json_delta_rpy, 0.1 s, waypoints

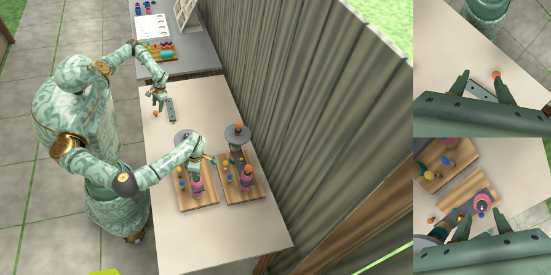R 569 -218 251, 0 -1 -100, -12 -99 1, 48. L 320 285 144, -20 -12 -97, -63 78 3, 56. Base. Camera 625 -856 1309, -1 62 -79, 100 2 0

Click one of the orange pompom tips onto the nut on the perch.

{"right": {"position": {"x": 0.5, "y": -0.1, "z": -0.5}, "rotation": {"roll": 0.0, "pitch": 0.0, "yaw": -0.5}}, "left": {"position": {"x": -12.6, "y": 27.0, "z": -22.3}, "rotation": {"roll": -1.0, "pitch": 0.0, "yaw": -9.0}}, "base": {"forward": 0.1, "left": -0.1, "turn_left": 0.0}}
